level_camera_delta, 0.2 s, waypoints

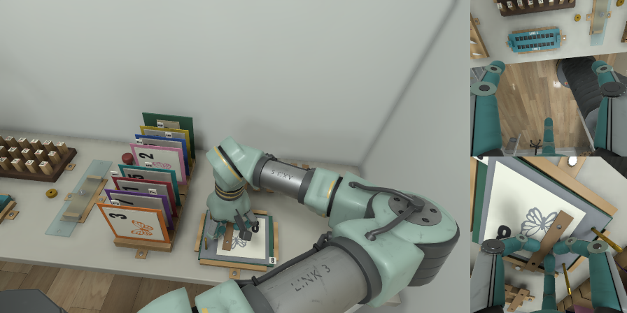R 12 585 332, 0 100 0, -99 0 13, 20, tips 0 -23 132, 13 9 132, -12 9 132. L -608 267 289, 0 100 0, 95 0 32, 142, tips 0 82 147, 71 -41 147, -71 -41 147. Base. Camera 595, 4 71 70, 100 -5 0

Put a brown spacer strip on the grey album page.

R500500500500500500485t500504498i498497499m502496499 L500500500500500500500 B500500500
